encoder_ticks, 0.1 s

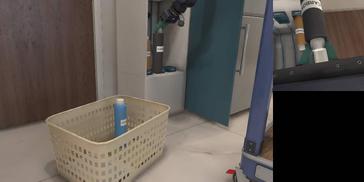R joints -8 66 9 111 14 -46 -12, 866 97 587, 74 7 -67, -10 99 0, 35. Camera 60 1016 567, 70 -66 -26, -68 -73 1
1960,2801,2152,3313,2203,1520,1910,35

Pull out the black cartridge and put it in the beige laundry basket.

1916,2811,2165,3318,2196,1505,1898,20
